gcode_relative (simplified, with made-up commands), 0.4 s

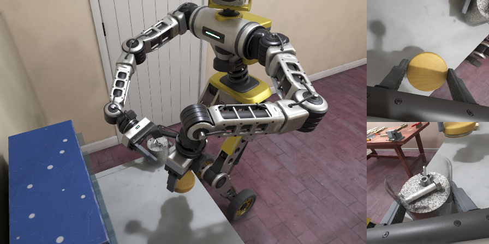R 469 169 38, -32 87 -37, 94 34 0, 72. L 512 330 98, 7 -19 -98, -95 -32 0, 71. Camera 786 701 654, -48 -62 -63, -79 61 0

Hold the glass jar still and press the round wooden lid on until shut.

T1 G91 G1 X0.0 Y0.0 Z0.0 A0.0 B0.0 C0.0 S61.8
T2 G91 G1 X-19.5 Y-82.9 Z37.6 A0.0 B0.0 C0.0 S61.3
